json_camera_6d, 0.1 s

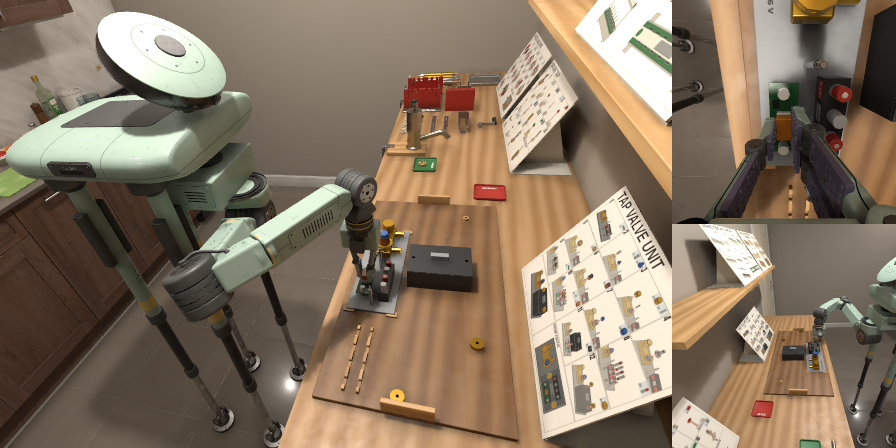R 73 117 931, 13 79 60, 95 7 -29, 15. Base. Camera 727, -12 -79 -60
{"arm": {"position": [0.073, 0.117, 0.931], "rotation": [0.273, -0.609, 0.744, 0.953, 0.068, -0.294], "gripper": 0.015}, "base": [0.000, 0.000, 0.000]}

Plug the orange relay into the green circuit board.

{"arm": {"position": [0.074, 0.122, 0.935], "rotation": [0.272, -0.609, 0.745, 0.954, 0.072, -0.290], "gripper": 0.009}, "base": [0.000, 0.000, 0.000]}
